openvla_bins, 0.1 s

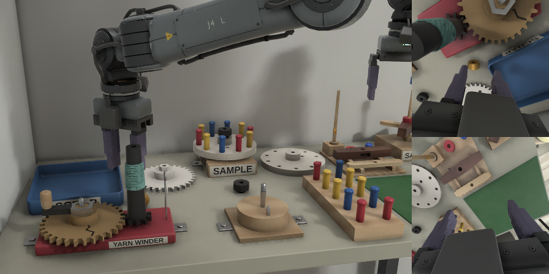R 409 -91 945, 0 95 31, 98 5 -17, 94. L -146 48 809, 1 95 31, -90 -13 42, 45. Base. Camera 388, 0 -95 -31

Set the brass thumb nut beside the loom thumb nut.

128 128 128 128 128 128 255 133 131 131 128 108 123 122 128 128 128
